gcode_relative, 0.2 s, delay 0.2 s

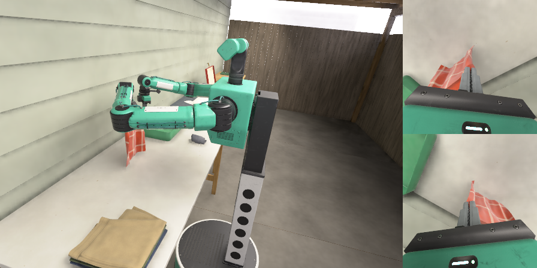R 640 -165 310, 0 -1 -100, -72 69 -1, 2. L 636 58 305, -1 0 -100, 69 72 -1, 2. Base. Camera -64 1203 845, 20 -89 -40, -96 -26 10

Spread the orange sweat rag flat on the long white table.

T1 G91 G1 X0.0 Y0.0 Z0.0 A0.0 B0.0 C0.0 S4.7
T2 G91 G1 X0.0 Y0.0 Z0.0 A0.0 B0.0 C0.0 S5.2
